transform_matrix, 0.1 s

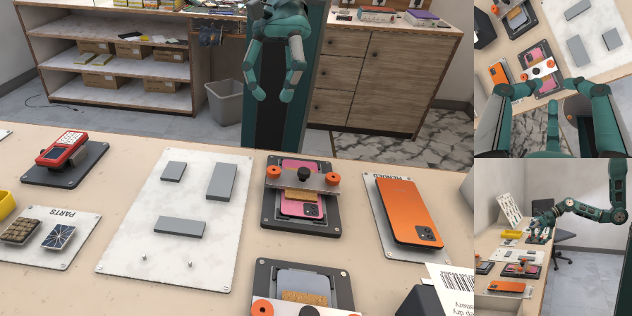R 388 137 971, 38 17 -91, -58 -72 -38, 41, tips 0 -29 153, 25 14 152, -25 15 153. Base. Camera 891 276 1208, -74 -31 -60, -41 91 3
matrix: 0.721 -0.579 0.381 0.388 -0.669 -0.724 0.166 0.137 0.180 -0.375 -0.909 0.971; gripper: 0.041; thumb: 0.000 -0.029 0.153; index: 0.025 0.014 0.152; middle: -0.025 0.015 0.153
base: 0.000 0.000 0.000

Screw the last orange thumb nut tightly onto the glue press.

matrix: 0.725 -0.569 0.387 0.390 -0.664 -0.728 0.173 0.138 0.183 -0.382 -0.906 0.970
